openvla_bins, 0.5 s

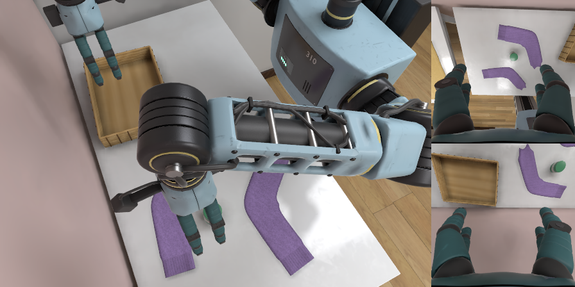R -239 -184 636, 0 48 88, 44 79 -43, 112, tips 19 -66 131, 19 66 131, -19 66 131, -19 -66 131. L -39 93 484, 0 48 88, -44 -79 43, 112, tips 19 66 131, 19 -66 131, -19 -66 131, -19 66 131. Base. Camera 886, 0 -48 -88

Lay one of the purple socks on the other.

164 160 178 128 86 51 182 128 145 127 128 113 128 128 113 128 128 143 128 115 167 187 128 133 136 180 128 111 128 128 144 128 128 144 128 128 112 128 128 128 128
